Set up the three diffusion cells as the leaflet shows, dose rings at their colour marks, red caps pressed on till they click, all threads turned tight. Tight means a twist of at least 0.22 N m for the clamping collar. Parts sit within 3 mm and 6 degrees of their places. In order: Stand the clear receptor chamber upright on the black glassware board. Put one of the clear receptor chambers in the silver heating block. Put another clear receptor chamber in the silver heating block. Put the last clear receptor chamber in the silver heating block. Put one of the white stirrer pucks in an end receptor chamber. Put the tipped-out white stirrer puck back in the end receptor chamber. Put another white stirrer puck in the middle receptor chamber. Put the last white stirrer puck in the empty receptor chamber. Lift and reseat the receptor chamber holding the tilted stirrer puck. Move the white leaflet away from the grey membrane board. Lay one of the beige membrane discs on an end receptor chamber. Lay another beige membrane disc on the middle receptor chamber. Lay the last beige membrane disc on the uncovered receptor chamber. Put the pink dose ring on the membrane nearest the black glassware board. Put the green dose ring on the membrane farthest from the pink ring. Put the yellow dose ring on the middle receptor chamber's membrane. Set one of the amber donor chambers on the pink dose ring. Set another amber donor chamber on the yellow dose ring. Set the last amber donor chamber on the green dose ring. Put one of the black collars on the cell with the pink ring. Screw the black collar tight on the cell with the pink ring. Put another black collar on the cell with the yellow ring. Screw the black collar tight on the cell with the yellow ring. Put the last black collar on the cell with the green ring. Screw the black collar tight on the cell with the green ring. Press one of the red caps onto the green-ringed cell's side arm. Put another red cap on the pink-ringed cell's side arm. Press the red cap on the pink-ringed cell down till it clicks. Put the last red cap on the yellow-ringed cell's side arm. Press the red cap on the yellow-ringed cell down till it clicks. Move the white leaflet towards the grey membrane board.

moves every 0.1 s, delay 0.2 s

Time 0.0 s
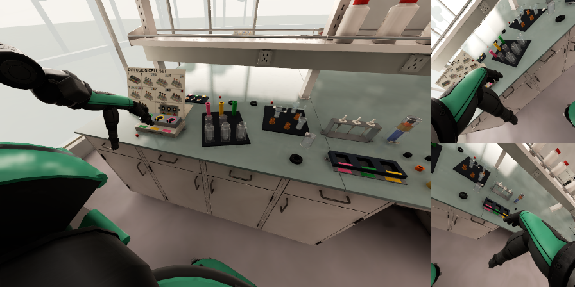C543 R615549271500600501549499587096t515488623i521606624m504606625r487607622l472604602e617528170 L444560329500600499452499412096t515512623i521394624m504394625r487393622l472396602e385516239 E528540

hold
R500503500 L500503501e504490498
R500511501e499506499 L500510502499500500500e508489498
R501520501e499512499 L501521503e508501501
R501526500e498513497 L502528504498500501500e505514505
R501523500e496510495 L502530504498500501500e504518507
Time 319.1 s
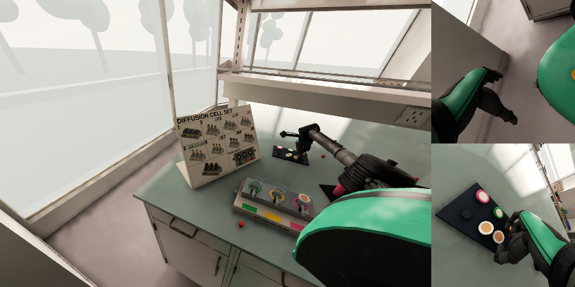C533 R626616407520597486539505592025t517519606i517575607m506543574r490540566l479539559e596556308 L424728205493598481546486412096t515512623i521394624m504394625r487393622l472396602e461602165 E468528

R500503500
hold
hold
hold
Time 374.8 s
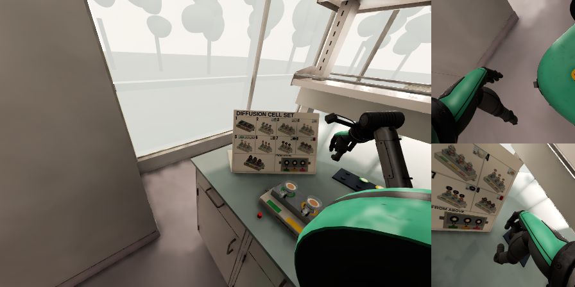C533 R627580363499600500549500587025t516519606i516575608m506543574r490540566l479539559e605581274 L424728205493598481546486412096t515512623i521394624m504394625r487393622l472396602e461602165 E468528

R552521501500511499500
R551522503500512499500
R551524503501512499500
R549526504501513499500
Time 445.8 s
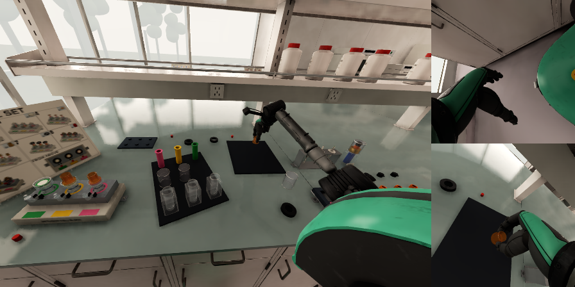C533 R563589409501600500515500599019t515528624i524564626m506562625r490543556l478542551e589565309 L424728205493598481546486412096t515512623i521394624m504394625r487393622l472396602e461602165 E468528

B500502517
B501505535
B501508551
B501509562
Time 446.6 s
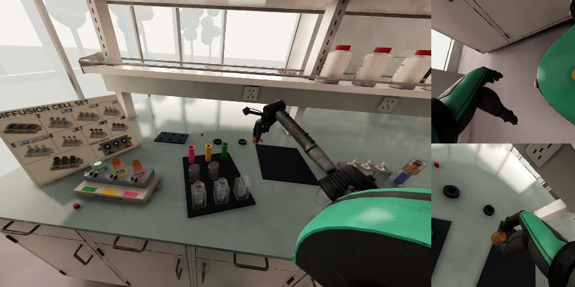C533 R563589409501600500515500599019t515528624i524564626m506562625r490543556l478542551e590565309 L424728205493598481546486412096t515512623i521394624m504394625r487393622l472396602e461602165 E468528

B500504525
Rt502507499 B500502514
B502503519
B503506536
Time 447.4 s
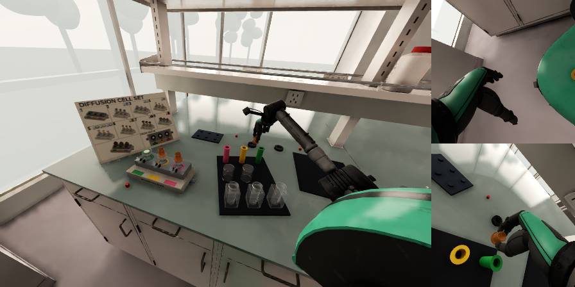C533 R563590409500600500515500599019t515528624i524564626m506562625r490543556l478542551e592565307 L424728204493598480546486412096t515512623i521394624m504394625r487393622l472396602e460602166 E468528

B502506538
B501503520
B501503515
B503506526
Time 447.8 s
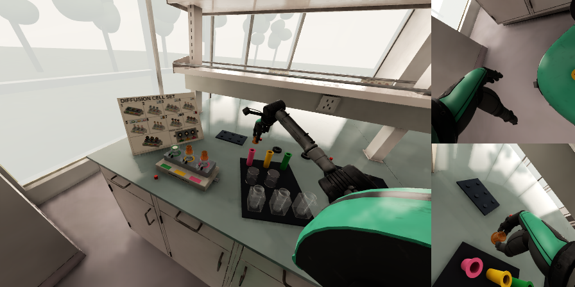C533 R563589409501600500515500599019t516528624i524564626m506562625r490543556l478542551e590565309 L424728204493598481546486412096t515512623i521394624m504394625r487393622l472396602e461602165 E468528

B505510543
B507512552
B507511550
B505508539
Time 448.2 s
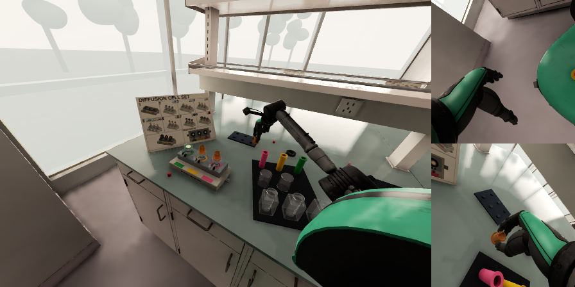C533 R563589409500600500515500599019t516528624i524564626m506562625r490543556l478542551e589565309 L424728205493598481546486412096t515512623i521394624m504394625r487393622l472396602e461602165 E468528

B503505522
B503504516
B505508524
B508512538
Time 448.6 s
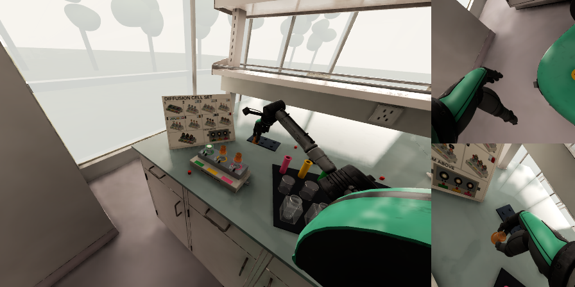C533 R563589409500600500515500599019t516528624i524564626m506562625r490543556l478542551e589565309 L424728205493598481546486412096t515512623i521394624m504394625r487393622l472396602e461602165 E468528

B509514541
B508510532
Rt500508498m500499499 B505506517
B506508514
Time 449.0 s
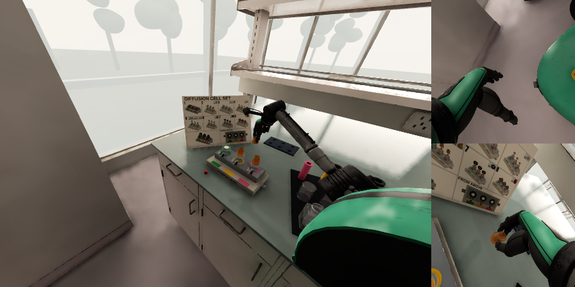C533 R563589409501600500515500599019t516528624i524564626m506562625r490543556l478542551e592565308 L425728204493598480546486412096t515512623i521394624m504394625r487393622l472396602e462602165 E468528

B510514520
B512516522
B507510513
hold
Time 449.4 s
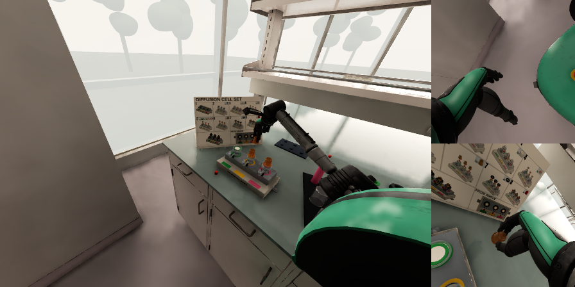C533 R563589409500600500515500599019t515529624i524564626m506562625r490543556l478542551e589565309 L424728205492598481546486412096t515512623i521394624m504394625r487393622l472396602e460602165 E468528

hold
hold
hold
hold
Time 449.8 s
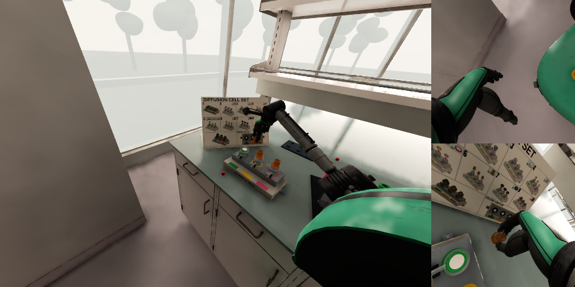C533 R563589409500600500515500599019t514529624i524564626m506562625r490543556l478542551e588565310 L423728205492598481546486412096t515512623i521394624m504394625r487393622l472396602e460602166 E468528

hold
hold
hold
hold
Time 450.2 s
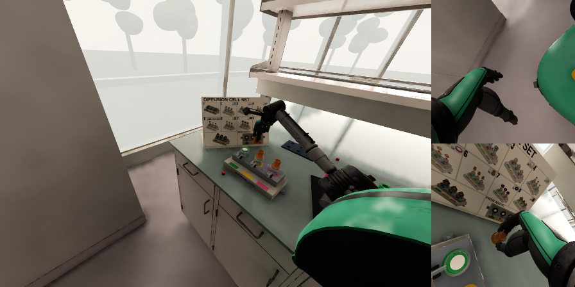C533 R563589409501600500515500599019t514529624i524564626m506562625r490543556l478542551e590565309 L424728205493598481546486412096t515512623i521394624m504394625r487393622l472396602e462602165 E468528

hold
R492492492500499501500t502508498i499494498
R484485483500498501500
R473485471500497502500
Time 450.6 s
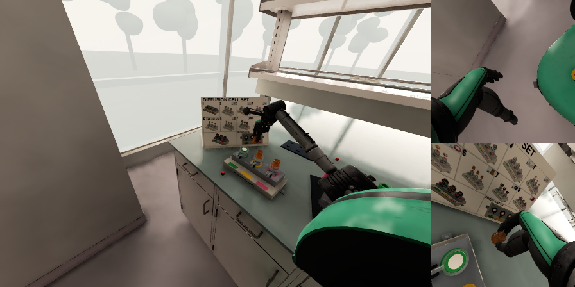C533 R562588408500600500515500599019t515529624i524564626m506562625r490543556l478542551e590565309 L424728204493598481546486412096t515512623i521394624m504394625r487393622l472396602e461602165 E468528

R466489464500497503500t502509497i498493498m500497499
R468492467500497503500t502510497
R476492475499497503500
R486494485499497502500i499492498
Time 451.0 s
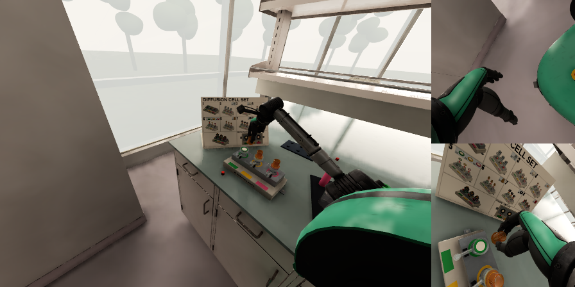C533 R550583396497600501511499599019t515529624i524564626m506562625r490543556l478542551e593567305 L424728205493598481546486412096t515512623i521394624m504394625r487393622l472396602e461602165 E468528

R493497493499498502500
R497498498
Rt501508498i499493498
hold
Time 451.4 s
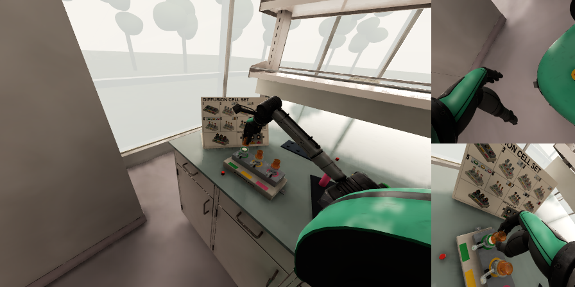C533 R545582392494600500508500600019t515529624i524564626m506562625r490543556l478542551e593568305 L424728205493598481546486412096t515512623i521394624m504394625r487393622l472396602e461602165 E468528

Rm500498500
hold
hold
R500501500
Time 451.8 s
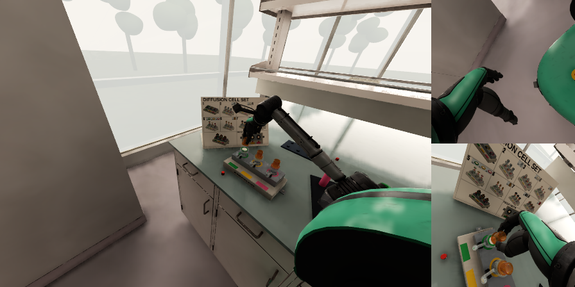C533 R545582392494600500508500600019t515529624i524564626m507562625r490543556l478542551e593568305 L424728205493598481546486412096t515512623i521394624m504394625r487393622l472396602e461602165 E468528

R500504500
R501506500
R501506500501500500500
R501505501
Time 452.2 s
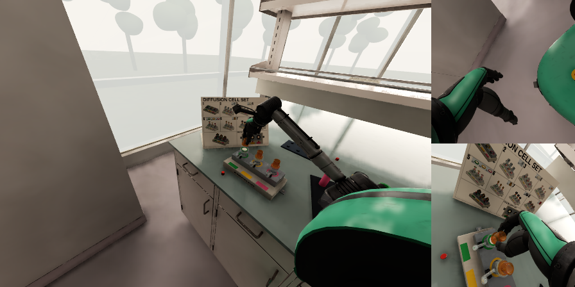C533 R545583392494600500508500600019t515529624i524564626m507562626r490543556l478542551e594568304 L424728205493598481546486412096t515512623i521394624m504394625r487393622l472396602e461602165 E468528

R500505500
R500505500
R500506500
R500506500
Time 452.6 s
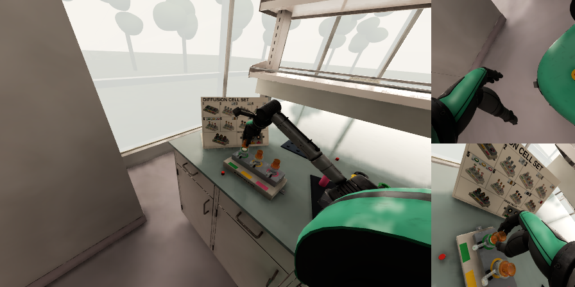C533 R546585392494600501508499600019t515529624i524564626m507562626r490543556l478542551e594569303 L424728205493598481546486412096t515512623i521394624m504394625r487393622l472396602e461602165 E468528

R500506500
R500506500
R500505500
R500504500
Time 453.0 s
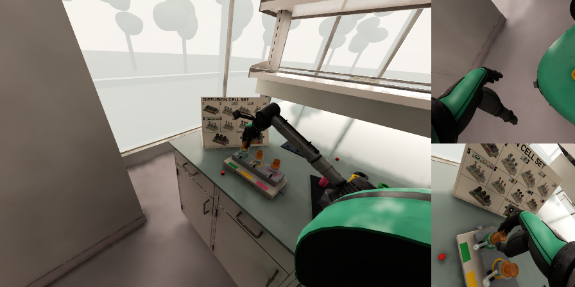C533 R546588392494600501508499600019t515529624i524564626m507562626r490543556l478542551e594570303 L424728205493598481546486412096t515512623i521394624m504394625r487393622l472396602e461602165 E468528

R500504500
hold
R500499500
Rt501510498m499497499
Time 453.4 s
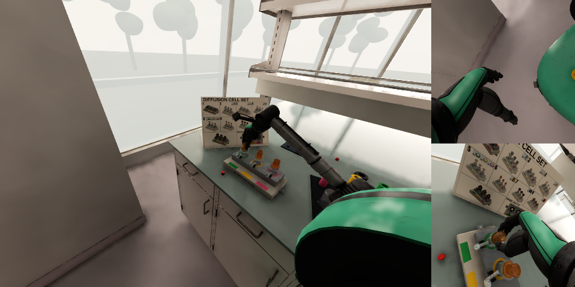C533 R546589392494600501508499600019t515529624i524564626m506562626r490543556l478542551e594570303 L424728205493598481546486412096t515512623i521394624m504394625r487393622l472396602e461602165 E468528

hold
hold
Rm500498499
hold
Rt501507498i499494498m500499499
